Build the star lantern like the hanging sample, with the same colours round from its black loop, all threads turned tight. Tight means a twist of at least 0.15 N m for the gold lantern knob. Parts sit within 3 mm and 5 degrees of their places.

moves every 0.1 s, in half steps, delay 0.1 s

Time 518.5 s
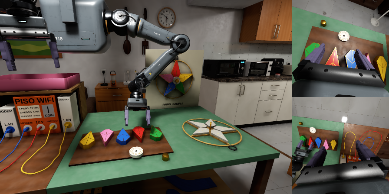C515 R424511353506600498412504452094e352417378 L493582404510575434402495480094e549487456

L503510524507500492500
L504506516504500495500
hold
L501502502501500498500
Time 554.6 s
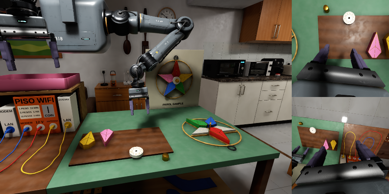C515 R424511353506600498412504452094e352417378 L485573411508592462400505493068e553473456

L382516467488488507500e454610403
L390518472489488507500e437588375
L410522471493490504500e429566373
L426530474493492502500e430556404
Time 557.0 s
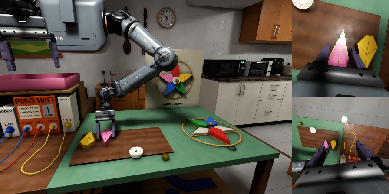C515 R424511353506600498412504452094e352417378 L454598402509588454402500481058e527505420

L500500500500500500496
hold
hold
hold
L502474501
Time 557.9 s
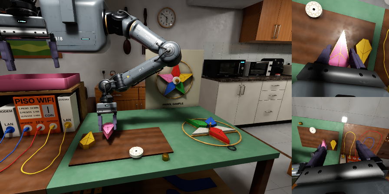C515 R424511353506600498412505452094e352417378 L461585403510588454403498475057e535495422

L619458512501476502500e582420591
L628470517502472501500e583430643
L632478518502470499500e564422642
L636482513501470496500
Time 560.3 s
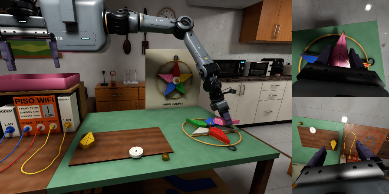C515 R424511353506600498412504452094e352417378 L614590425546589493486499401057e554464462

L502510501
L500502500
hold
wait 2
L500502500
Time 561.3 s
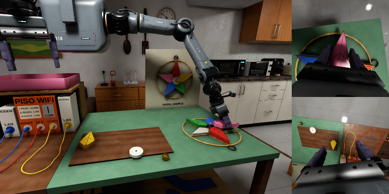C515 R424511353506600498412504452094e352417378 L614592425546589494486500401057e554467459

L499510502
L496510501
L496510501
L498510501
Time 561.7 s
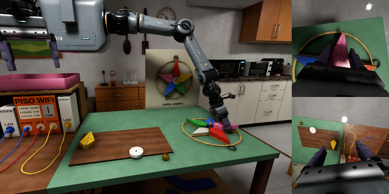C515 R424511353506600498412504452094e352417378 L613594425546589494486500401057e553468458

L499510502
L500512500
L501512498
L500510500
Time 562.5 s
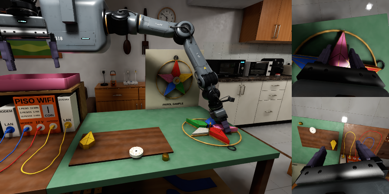C515 R424511353506600498412504452094e352417378 L613598425546589494486500401057e553471455

L500500500500500500514
hold
hold
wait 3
L500492500
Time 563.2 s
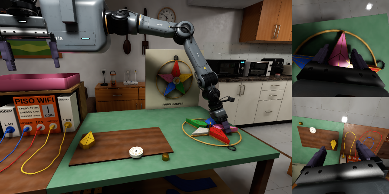C515 R424511353506600498412504452094e352417378 L613598425546589494486500401071e553471455

L500470500
L492448498500502500500
L468438495501508496500
L438440490500512492500
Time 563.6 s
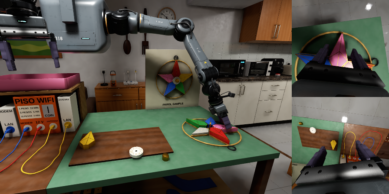C515 R424511353506600498412505452094e352417378 L610588425547588493483501401071e554463463

L408448485501518488500
L392458483502522486505e497470553
L383468480500522485500
L379474479500524487500
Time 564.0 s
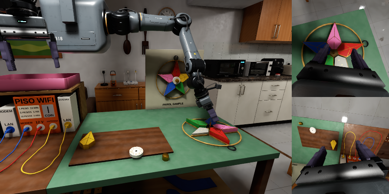C515 R424512353506600498412505452094e352417378 L588578420554583486469504405071e553456474

L377480478499524489500
L377484478498524491500
L375486478499524496500
L375488480504524501500
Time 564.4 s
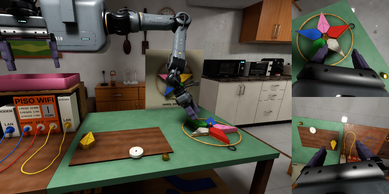C515 R424511353506600498412504452094e352417378 L561574415556579475453506412076e553455474

L373492484509524511500
L370496482515524519500
L370498482522522523500
L369498484524522524500
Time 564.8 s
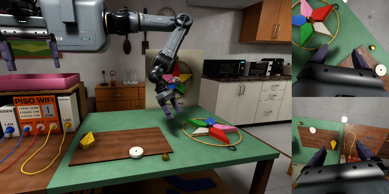C515 R424511353506600498412504452094e352417378 L532573411540588475436508423076e554461465

L373498485525522522500e495546398
L374502488525522522500e480546386
L373502484522524519500e469544378
L372504487518524516500e457546377
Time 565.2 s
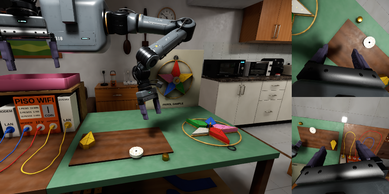C515 R424511353506600498412504452094e352417378 L504572407522596485422508437076e551471442

L371506485515524513500e445546375
L372508483511524512500e431534373
L371510485507524512500e419512372
L375510484505524512500e413510387
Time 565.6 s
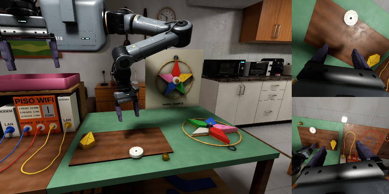C515 R424511353506600498412504452094e352417378 L475574403510599490411504454076e537477413

L376512482505524510500e407520404
L375516484505524510500e400516414
L381520486506524508500e401514427
L395522488508522507500e409518448
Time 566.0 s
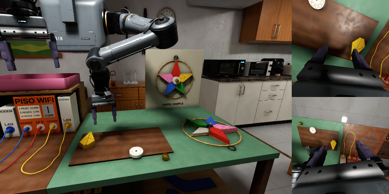C515 R424511353506600498412504452094e352417378 L449578399502600493404500471076e515481393

L414528493512518503500e425524465
L439532495510512501500e441526481
L465534498506506502500e466524494
L488530499502502501500
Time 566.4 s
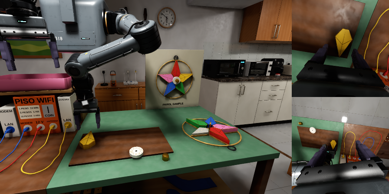C515 R424511353506600498412504452094e352417378 L434584398500600500402500480076e502486388

L500518500
L498506499
L500502500
hold
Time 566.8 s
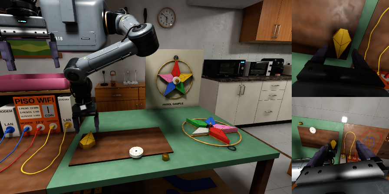C515 R424511353506600498412504452094e352417378 L434587398500600500402500481076e501488388

hold
hold
L500520500
L498538499
L498546499502500501500
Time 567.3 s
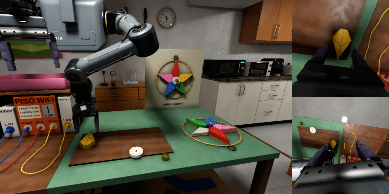C515 R424511353506600498412505452094e352417378 L434590398500600500402500481076e500490389

L500546500502500501496
L502538501
L500526500
L500514500498500499496
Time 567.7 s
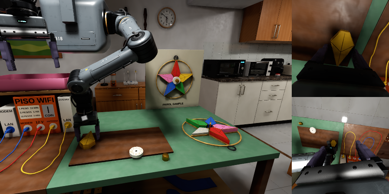C515 R424511353506600498412504452094e352417378 L434599398500600501402500481072e499495391

L500504500498500499496
L500500500499500502496
L501500498499500502496
L500500500500500500496
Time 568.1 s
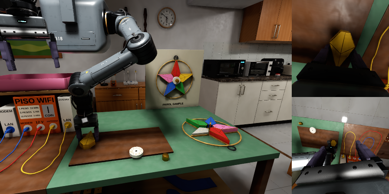C515 R424511353506600498412505452094e352417378 L434600398499600500402499481064e500495391

L500500500500500500496
L500500500500500500496
L500498500500500500496
hold
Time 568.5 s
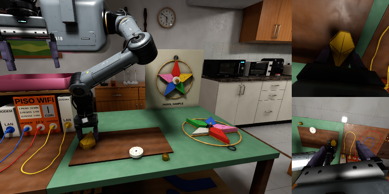C515 R424511353506600498412505452094e352417378 L434600398499600500402500481059e500495391

L500500500
L502500501500500500496
hold
hold
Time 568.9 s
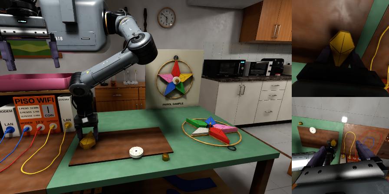C515 R424511353506600498412505452094e352417378 L434600398499600500402499481059e500495391

hold
L498476499
L502450499500498500500
L523434499493492502500
L545430503486482506500e569456514
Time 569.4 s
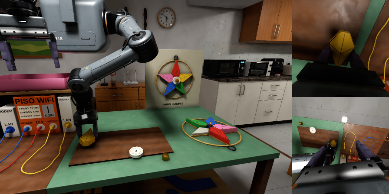C515 R424511353506600498412504452094e352417378 L435593398499600499402499479059e504490391

L575436508483472508500e597456537
L600448509483462508500e619458564
L615462513489456503500e620460581
L621472515496456501500e608458594
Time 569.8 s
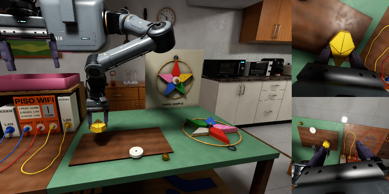C515 R424511353506600498412505452094e352417378 L456579400497599485412490453058e528481404

L621478515499456498500
L623484515501454498500
L625486516499454498500
L625488516497454495500
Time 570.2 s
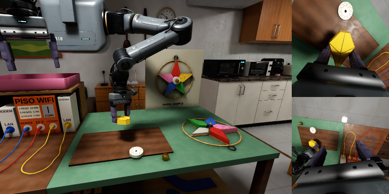C515 R424511353506600498412505452094e352417378 L480575403502599485430490429059e547472430

L625490516493454494500
L627490515490454493500
L627490515486454490500
L627492515483454487500
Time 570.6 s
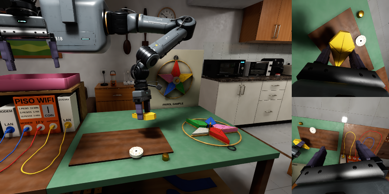C515 R424511353506600498412505452094e352417378 L511572408515597481463487408058e554463458

L627494515483454487500
L629496515483454487500e494476584
L625502514486456492500e490484568
L622512517492456500500e494490548
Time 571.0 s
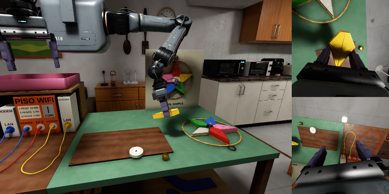C515 R424511353506600498412505452094e352417378 L539572411531592477495478403059e553458476

L617524520502456515500
L611534518508458529500
L601542519514460537500
L586546519516464538500
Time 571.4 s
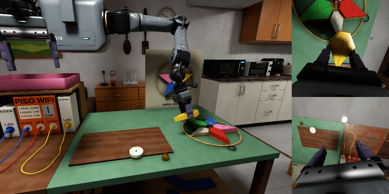C515 R424511353506600498412505452094e352417378 L564579416518598491530486406059e553458476

L565548513511472533500
L545548509508480523500
L526542505505490512500
L510534501503496505500
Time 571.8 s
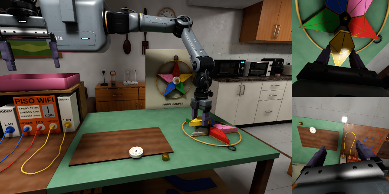C515 R424511353506600498412504452094e352417378 L575588419500600498546498411059e554462463

L502522501
L500510500
hold
hold
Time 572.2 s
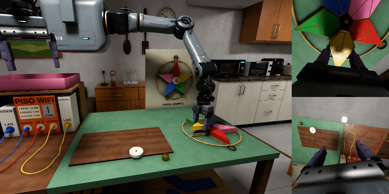C515 R424511353506600498412504452094e352417378 L575593419499600499547500412059e554463460

hold
L499504502
L501508502
L501510502499500498500
L500510500
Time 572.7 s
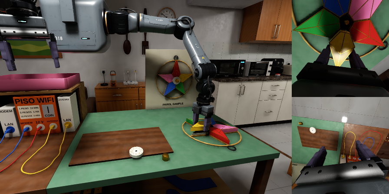C515 R424511353506600498412504452094e352417378 L575594419500600499547499412059e554464460

L500510500
L502510501
L504510501
L504510501
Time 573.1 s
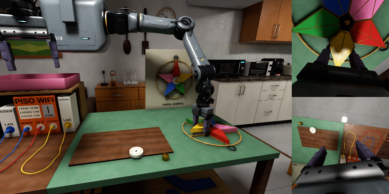C515 R424511353506600498412504452094e352417378 L576597419500600498547498412059e554465458

L501510502
L500512500
L501512498
L500510500
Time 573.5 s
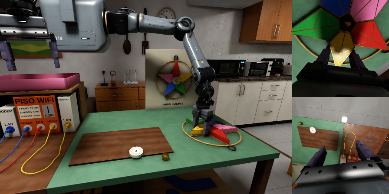C515 R424511353506600498412504452094e352417378 L576599419500600498547499412059e554466456

L499510502
L500508500
hold
hold
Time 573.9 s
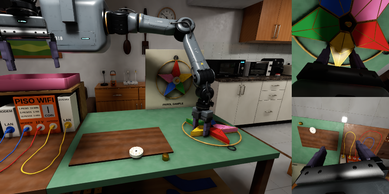C515 R424511353506600498412505452094e352417378 L576600419500600499547499412058e553467455

L500502500500500500514
hold
hold
hold
hold
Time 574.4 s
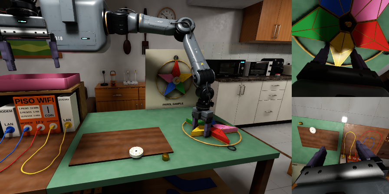C515 R424511353506600498412504452094e352417378 L576601419500600499547499412072e553467454

L500500500
L500488500
L498464499
L492442493496506493500
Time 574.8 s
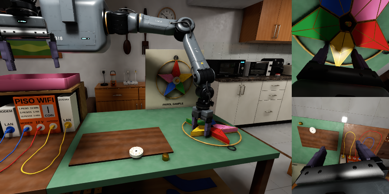C515 R424511353506600498412505452094e352417378 L576595419501600498546498411072e554465457

L474432482487518481500
L451432469480532469500
L431438457477544458500
L415446448476552453506
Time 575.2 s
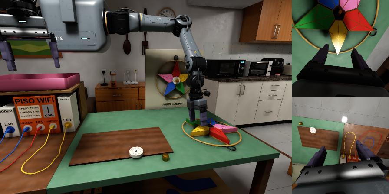C515 R424511353506600498412505452094e352417378 L566582413521596484523479405072e553458474

L402456444480556454500
L394468442487558461500
L387478439491560468500
L382486440495560474500
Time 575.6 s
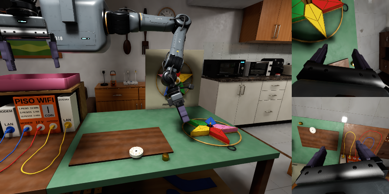C515 R424511353506600498412504452094e352417378 L544574399536585460473469409078e554459471

L381492444499562477500
L382498442498562479500
L382502442499560477500
L383508443496556472500
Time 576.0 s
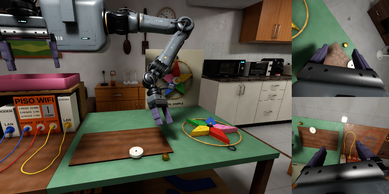C515 R424511353506600498412504452094e352417378 L517573386528578445430477432078e553468456

L391516445493552467500
L405526453493544467500e454596403
L426532461493532469500e446600422
L451534475494522477500e447582445
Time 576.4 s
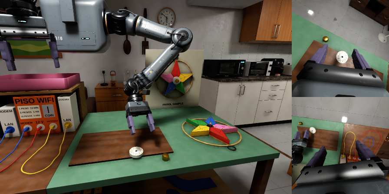C515 R424511353506600498412504452094e352417378 L495580375526569432408497461078e545488436

L477534487496510486500e465552471
L495528494e479528486
L499516498
L501506498
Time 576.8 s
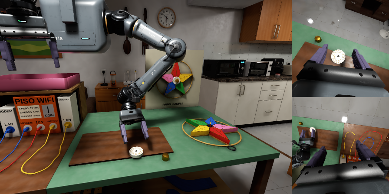C515 R424511353506600498412504452094e352417378 L493585374527567431407500464078e539495431

L501502498500502500500
hold
hold
hold
L500518500
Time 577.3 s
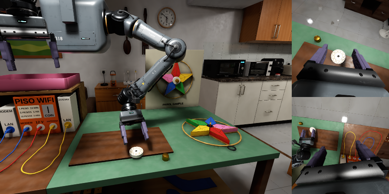C515 R424511353506600498412504452094e352417378 L493585374527567431407500464078e539495431

L499536502
L499544502499498502500
L501544502500498500492
L499536502500500500500
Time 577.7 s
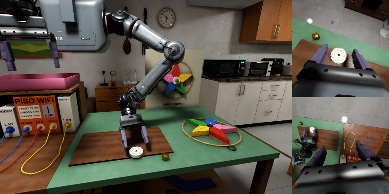C515 R424511353506600498412504452094e352417378 L493593374527567431407500464078e536500431

L498526501500500500492
L500514500
hold
L500500500500500500492
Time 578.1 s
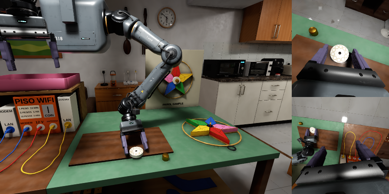C515 R424511353506600498412504452094e352417378 L493598374527567431407500464070e535502430

hold
hold
hold
L500500500500500500492
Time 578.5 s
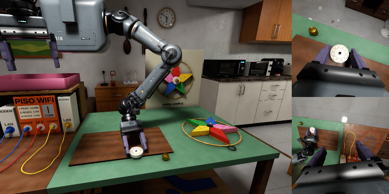C515 R424511353506600498412504452094e352417378 L493598374527567430407500464062e535502430

L500500500500500500492
L500500500500500500492
hold
hold
